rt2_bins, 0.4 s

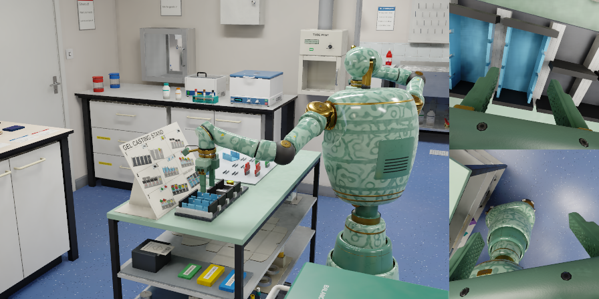R 409 -216 237, 0 0 -100, 0 -100 0, 110. L 25 742 86, 0 0 -100, 68 -73 0, 64. Base. Camera -1635 1361 741, 89 -37 -28, -38 -92 0

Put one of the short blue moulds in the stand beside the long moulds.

0 128 128 128 128 128 128 0 172 84 145 128 127 140 94 128 128 128
